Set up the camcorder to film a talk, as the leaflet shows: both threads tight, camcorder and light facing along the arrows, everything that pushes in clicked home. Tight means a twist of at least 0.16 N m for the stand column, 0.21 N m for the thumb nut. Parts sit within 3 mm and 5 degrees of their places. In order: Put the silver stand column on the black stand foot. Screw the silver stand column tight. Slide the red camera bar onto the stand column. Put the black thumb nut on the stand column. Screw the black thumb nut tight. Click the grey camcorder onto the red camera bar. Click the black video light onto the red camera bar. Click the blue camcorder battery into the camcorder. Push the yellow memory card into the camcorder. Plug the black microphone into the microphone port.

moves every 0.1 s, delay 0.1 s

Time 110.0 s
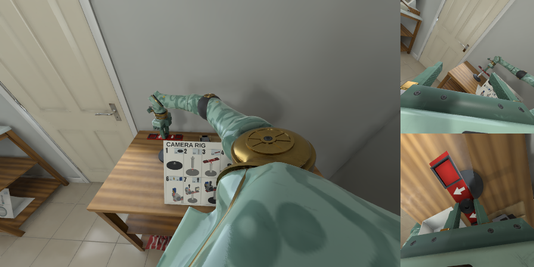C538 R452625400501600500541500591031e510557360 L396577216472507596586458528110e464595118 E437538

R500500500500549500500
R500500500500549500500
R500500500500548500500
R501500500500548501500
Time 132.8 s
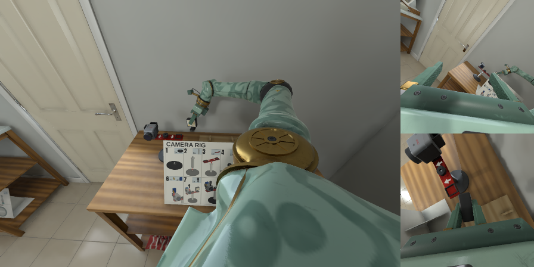C538 R487607409454589504525509596023e561544355 L396577216472507596586458528110e464595118 E437538

R484501495506488505500
R492500497503494503500
hold
R500500500
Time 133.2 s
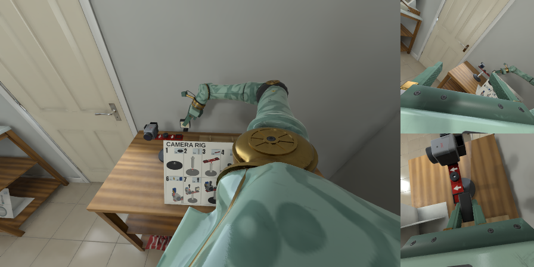C538 R479608406446584502505501600023e559545356 L396577216472507596586458528110e464595118 E437538

R501500500500500500500
hold
R499499499
R492500494
R484501489
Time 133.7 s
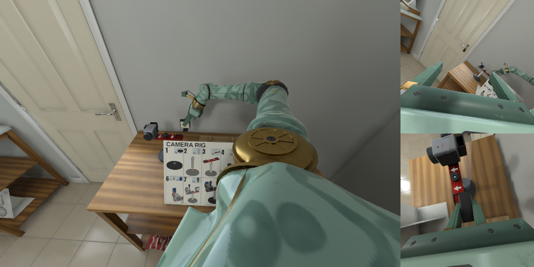C538 R479608406446584502505501600023e559545356 L396577216472507596586458528110e464595118 E437538

R481501486
R482501486
R487503490
R492506493
